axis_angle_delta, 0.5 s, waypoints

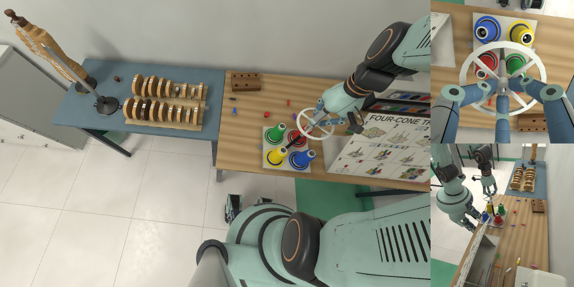R 326 -85 277, -1 0 -100, 40 92 0, 16, tips 0 -15 146, 16 9 146, -12 8 146. Base. Camera 29 216 740, 36 4 -93, 11 -99 0

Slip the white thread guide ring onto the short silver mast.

position: 0.0 0.0 0.0; gripper: 3.2; thumb: 0.0 -0.8 0.0; index: 0.8 0.5 0.0; middle: -0.8 0.4 0.0
base: 0.0 0.0 0.0
